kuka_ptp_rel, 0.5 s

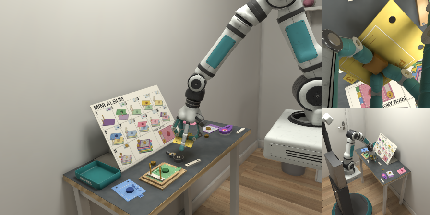R joints -18 14 128 -2 24 15, 503 143 891, 24 6 -97, 97 8 24, 23, tips 0 -22 132, 98 -32 142, 10 13 133, -11 16 132, -89 -29 145. Torso joints 630. Base. Camera -28 1002 1339, 58 -76 -29, -81 -58 -7

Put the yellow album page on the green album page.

PTP_REL {A1 -13.18, A2 12.62, A3 -20.04, A4 0.74, A5 19.12, A6 30.48}
GRIP(8.1)
